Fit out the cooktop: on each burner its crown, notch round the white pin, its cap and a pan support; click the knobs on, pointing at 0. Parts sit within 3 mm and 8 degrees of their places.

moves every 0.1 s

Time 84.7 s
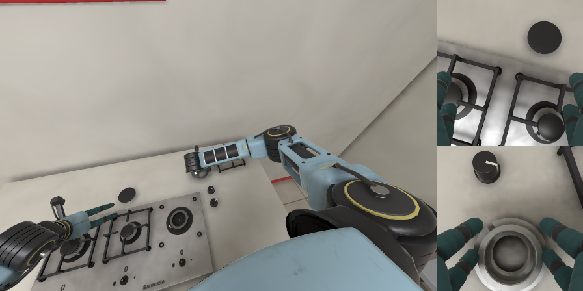C548 R474656357497587548600500507051t519468631i519535632m481542631r481460631e547579326 L390632288476587544587500549112t519566631i519434631m481434631r481566631e385579189

Rt500505500i500490500r500499500
Rt500503500i500495500
Ri500497499m500496500r500505500
Rt500505499i500493498m500490500r500510500
Rt500508498i500488497m500485499r500516499
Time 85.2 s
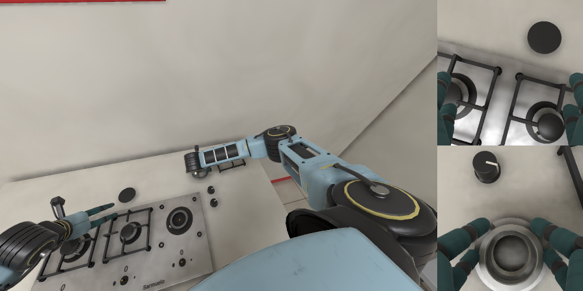C548 R474656357497587548600500507039t519473631i519528631m481542631r481460631e547579326 L390632287476587544587500549112t519566631i519434631m481434631r481566631e385579189

Rt500508498i500488497m500484499r500517498
R502498499r500516498
R502491499i500496499
R501482497500499500500i500499500
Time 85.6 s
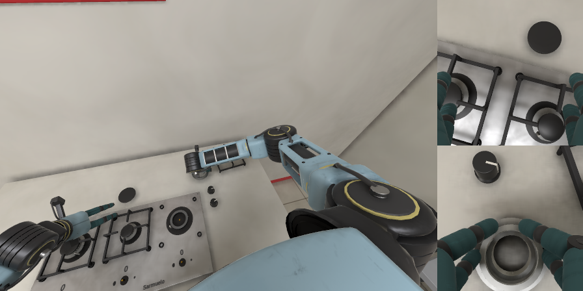C548 R475656357497587548600500507018t519481629i519516628m481541631r481461631e547578326 L390632287476587544587500549112t519566631i519434631m481434631r481566631e385579189

R498475488500491500500
R494474475500481500500
R490478462500470500500
R488484453500463500500
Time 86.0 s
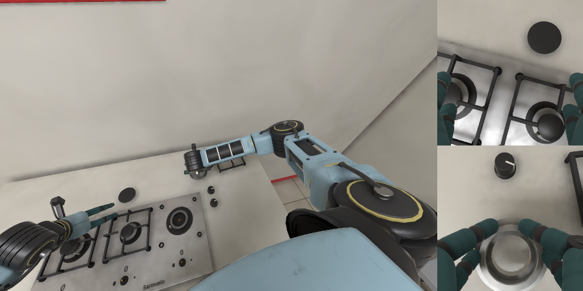C548 R472648350488587547597500525018t519481629i519516628m481541631r481461631e552574328 L390632287476587544587500548112t519566631i519434631m481434631r481566631e385579189

R487488447500459500500
R486491445500458500500
R485493445500458500500
R485495445499457500500e501490503
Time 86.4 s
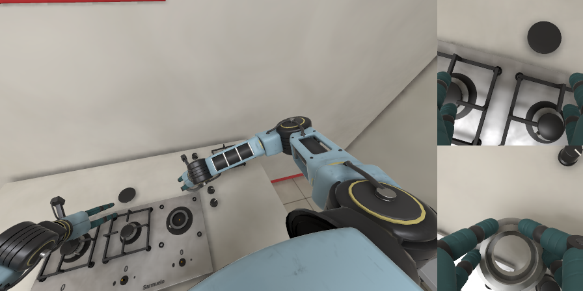C548 R467644332468587537574499567018t519482629i519516628m481541631r481461631e555572329 L390632288476587544587500548112t519566631i519434631m481434631r481566631e385579189

R485496446499457500500
R485497446499457500500
R484499446500457500500
R484501446500457500500
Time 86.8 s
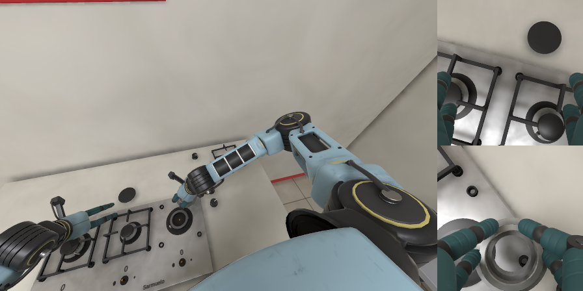C548 R461643314454587517533499595018t519482629i519515628m481541631r481461631e554569330 L390632288476587544587500549112t519566631i519434631m481434631r481566631e385579189

R485504449499460500500
R487507455499465500500e476493502
R491513468499474501500e479497500
R494517480499484501500
